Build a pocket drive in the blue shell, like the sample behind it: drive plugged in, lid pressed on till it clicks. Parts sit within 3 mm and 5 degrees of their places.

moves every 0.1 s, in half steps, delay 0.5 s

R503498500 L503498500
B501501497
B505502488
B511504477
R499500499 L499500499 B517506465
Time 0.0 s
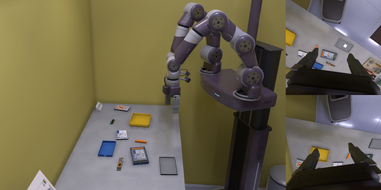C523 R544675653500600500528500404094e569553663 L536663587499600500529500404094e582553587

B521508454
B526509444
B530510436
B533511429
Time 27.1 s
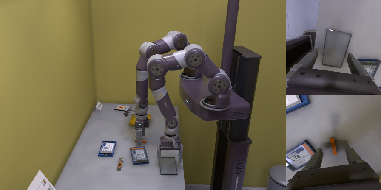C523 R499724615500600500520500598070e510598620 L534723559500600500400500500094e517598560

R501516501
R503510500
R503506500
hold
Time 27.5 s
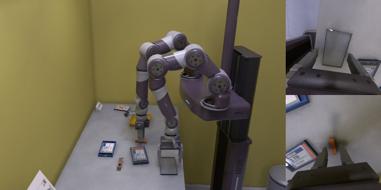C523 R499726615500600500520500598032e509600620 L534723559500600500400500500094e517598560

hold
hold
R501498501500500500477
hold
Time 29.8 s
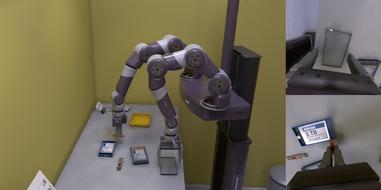C523 R460717608501600500509500600012e501603623 L534723559500600500400500500094e517598560

hold
hold
hold
hold
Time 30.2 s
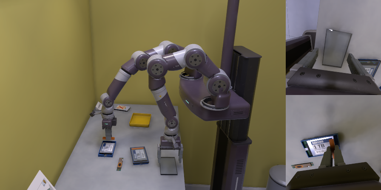C523 R454720607500600500507500600012e498611624 L534723559500600500400500500094e517598560

hold
R501504510 L496510498
R504510519 L490522498
R504516519 L493524498
R504518513 L499520501
R502518509 L503514500
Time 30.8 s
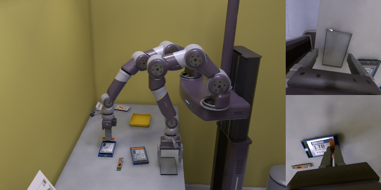C523 R454720607500600500507500600012e498611624 L534723559500600500400500500094e517598560

R503514503 L503510500
R503510500e507524505 Le497506500
R503508500
R501504501
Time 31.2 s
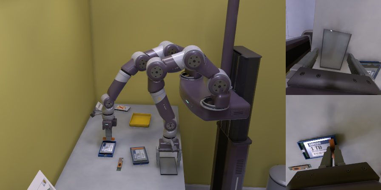C523 R454724610500600500507500600012e498613625 L532727559500600500400500500094e516603560

R500502500
hold
hold
hold
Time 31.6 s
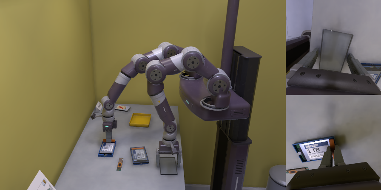C523 R454726610500600500507500600012e499617626 L532729559500600500400500500094e515604560

R501498501500500500510 L503500500500500500485
hold
hold
hold
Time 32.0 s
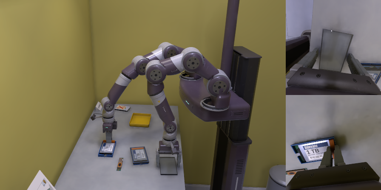C523 R454727610500600500507500600012e498618626 L532729559500600500400500500094e515604559

hold
R503498500
R503496500 L501498501
R503494500 L501496501
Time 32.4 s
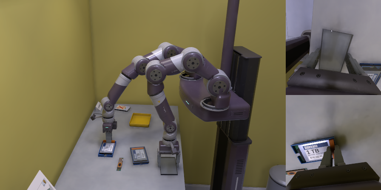C523 R454727610500600500507500600012e498618626 L532729559500600500400500500082e515604559

R501484501 L500488500
R501470501 L500478500
R504460507500504500540 L493464504
R506456521500510500540 L480448511
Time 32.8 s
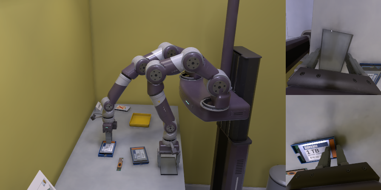C523 R454727610500600500507500600022e498618626 L532729559500600500400500500082e515604560

R510462546499524499540 L452450522500502500500
R514478574499540499540 L419468536
R516486591500548500500 L393486547501502499500
R515478593500548500500 L383494551501502499500
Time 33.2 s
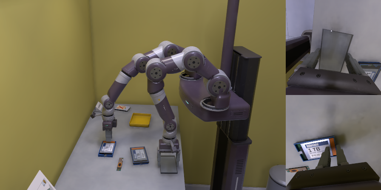C523 R454722611500600500508500600023e499612626 L532725559499600500400499500082e516600560

R513474576501540499500e502480531 L381496550500504500500e470506533
R511480550501528499500 L382498549500504503500
R507488526500514500500 L383500548
R507496510 L383500548501502501500
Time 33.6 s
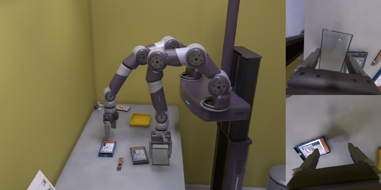C523 R457716624500600499532501595094e499604634 L516718566500600500400500501082e516591566

L382498549501504501500
L381500550
L388500549
L398498543500502503500
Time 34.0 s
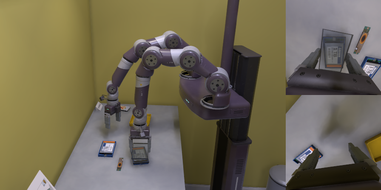C523 R459712636500600499552501585094e500599642 L488717578501600499400501503082e511594573

L419502534
L447508522
L473510512503502503500
hold
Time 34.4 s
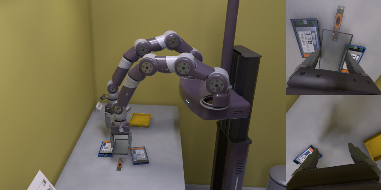C523 R459712636500600499552501585094e500598642 L466717587501600500400501505082e508605577

hold
hold
hold
L501498499
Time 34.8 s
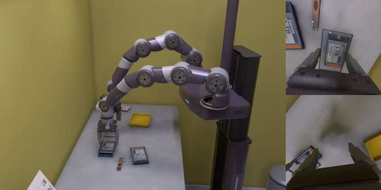C523 R459712636500600499552501585094e500598642 L453718592501600500400501507082e506618579

hold
hold
hold
hold
hold
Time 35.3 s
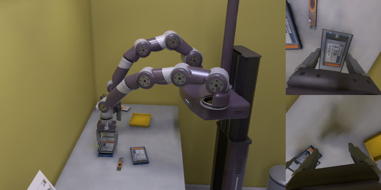C523 R459712636500600499552501585094e500598642 L453719592500600500400500507082e506619579

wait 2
L500506503
L497514508500498500500
L497522508
L500522506
L501520501
L503516500
